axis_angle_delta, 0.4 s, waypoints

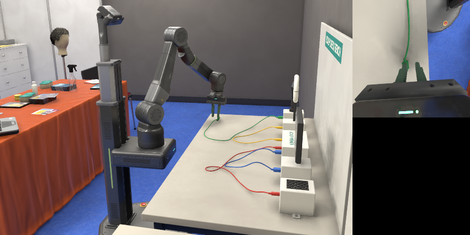R 364 331 836, -7 1 -100, -99 9 7, 22. Base. Camera 689 -1828 1472, -24 93 -28, 97 25 -3

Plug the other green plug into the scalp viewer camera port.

position: 0.9 -0.1 -0.8; rotation: -0.11 -0.99 -0.03 17.2; gripper: 2.2
base: 0.0 0.0 0.0
